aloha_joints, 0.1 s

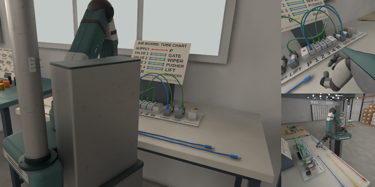R joints 69 29 143 -42 73, 262 -425 71, 72 -27 -64, -49 -85 -20, 9, tips 18 30 107, 18 65 108, 7 44 74. Torso joints 648. Base. Camera -556 360 502, 63 -72 -29, -75 -66 4
[1.204, 0.502, 2.489, -0.740, 1.272, 0.10, 0.018, 0.030, 0.107, 0.018, 0.065, 0.108, 0.007, 0.044, 0.074, 0.648, 0.000, 0.000, 0.000]

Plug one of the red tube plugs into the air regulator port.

[1.200, 0.504, 2.487, -0.738, 1.273, 0.10, 0.018, 0.029, 0.107, 0.018, 0.065, 0.108, 0.006, 0.044, 0.074, 0.648, -0.042, -0.002, 0.076]
